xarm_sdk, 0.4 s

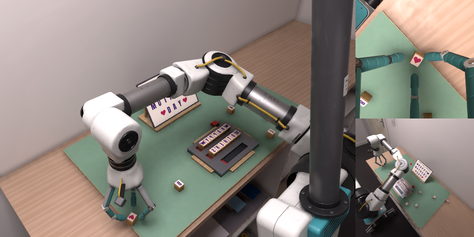R 422 229 60, 0 0 -100, 96 30 0, 39, tips 0 -26 199, 23 13 200, -23 13 200. Base. Camera 17 447 780, 54 -52 -66, -69 -72 0
arm.set_servo_cartesian([422.2, 229.0, 59.7, -179.8, -0.2, 107.2])
arm.set_gripper_position(192)
arm.move_thumb(0.0, -26.0, 199.4)
arm.move_index(22.5, 13.2, 199.6)
arm.move_middle(-22.8, 13.1, 199.7)
base.move(0.0, 0.0, 0.0)

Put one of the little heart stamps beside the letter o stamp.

arm.set_servo_cartesian([422.5, 230.4, 51.4, -180.0, -0.4, 107.5])
arm.set_gripper_position(191)
arm.move_thumb(0.0, -26.1, 199.4)
arm.move_index(23.0, 12.8, 199.9)
arm.move_middle(-22.7, 13.1, 199.7)
